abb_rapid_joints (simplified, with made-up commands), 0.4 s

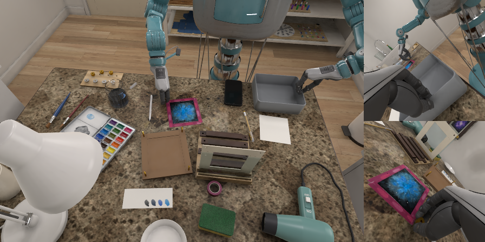R joints 5 25 -11 107 23 -63 -1, 449 -252 22, 1 -4 -100, 95 31 0, 8, tips 16 34 124, 25 56 125, 6 59 125. L joints 3 46 -6 99 92 -79 -81, 345 286 60, 0 -18 -98, -6 98 -18, 0, tips 15 -39 124, 21 -51 126, 5 -52 125. Torso joints 333. Base. Camera 1035 -75 672, -59 -11 -80, -17 98 0
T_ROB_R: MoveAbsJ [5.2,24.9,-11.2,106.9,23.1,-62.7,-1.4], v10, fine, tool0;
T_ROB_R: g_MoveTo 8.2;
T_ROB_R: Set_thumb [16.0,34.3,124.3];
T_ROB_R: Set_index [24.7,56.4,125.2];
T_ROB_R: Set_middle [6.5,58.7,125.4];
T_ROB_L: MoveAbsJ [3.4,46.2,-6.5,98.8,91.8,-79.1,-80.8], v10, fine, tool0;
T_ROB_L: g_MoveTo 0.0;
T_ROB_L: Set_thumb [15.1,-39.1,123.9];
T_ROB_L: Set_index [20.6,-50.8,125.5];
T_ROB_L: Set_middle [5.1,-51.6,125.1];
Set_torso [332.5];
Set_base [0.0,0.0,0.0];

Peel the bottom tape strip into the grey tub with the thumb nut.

T_ROB_R: MoveAbsJ [4.9,24.3,-11.9,105.6,22.1,-60.9,-1.9], v30, fine, tool0;
T_ROB_R: g_MoveTo 0.0;
T_ROB_R: Set_thumb [17.1,46.1,120.5];
T_ROB_R: Set_index [23.3,51.2,123.3];
T_ROB_R: Set_middle [6.1,51.8,122.4];
T_ROB_L: MoveAbsJ [3.5,46.2,-6.5,98.7,91.9,-79.2,-80.8], v10, fine, tool0;
T_ROB_L: Set_thumb [18.3,-65.5,111.7];
T_ROB_L: Set_index [19.3,-32.7,116.9];
T_ROB_L: Set_middle [5.0,-42.5,120.4];
Set_base [0.0,-0.2,0.0];
